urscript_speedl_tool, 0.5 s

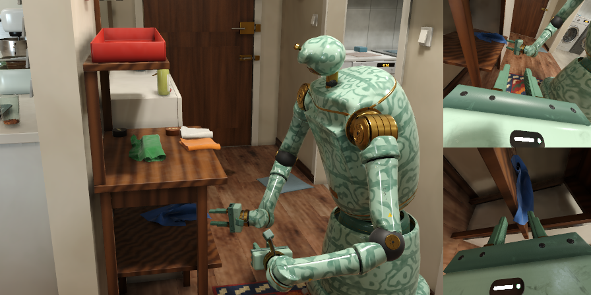R -34 877 1731, -97 10 24, -9 -100 4, 43. L 126 732 1253, -19 18 97, 98 0 19, 31. Base. Camera 1324, 0 31 95, 100 0 0

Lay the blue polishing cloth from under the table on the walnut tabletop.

speedl(in_tool([-0.001, 0.004, 0.015, -0.03, 0.00, 0.00]), a=5) # right
rq_move(162) # right
speedl(in_tool([0.000, 0.000, 0.000, 0.00, 0.00, 0.00]), a=5) # left
rq_move(184) # left
set_base([0.000, 0.000, 0.000])
